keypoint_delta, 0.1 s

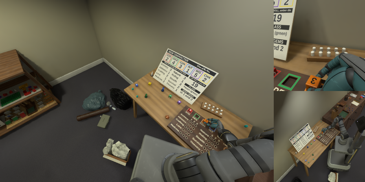R 480 694 263, -48 70 53, 75 0 67, 9, tips 13 24 104, 13 54 105, 6 37 53. Base. Camera 1483, 0 80 61, 100 0 0

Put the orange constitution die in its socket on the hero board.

R500506499507500508493500496t501510497i501490497m500500500 B500500500
